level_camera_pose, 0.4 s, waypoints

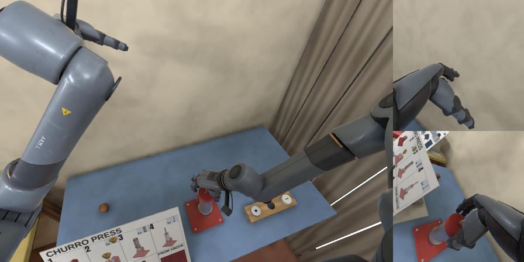R 35 645 282, 1 100 1, -84 1 54, 67, tips 17 5 124, 27 88 125, 6 89 125, -13 40 66. L -221 161 440, 32 50 80, 89 13 -44, 96, tips 17 13 122, 29 -106 123, 6 -107 125, -18 -107 121. Base. Camera 1696, 0 74 68, 100 0 0
R509661320501600501416501554067t500500500i500500500m500500500r500500500 L445540360532550580589513456096t500500500i500500500m500500500r500500500 B500500500

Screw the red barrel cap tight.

R509661321501600501407501464066t500501500r500500501
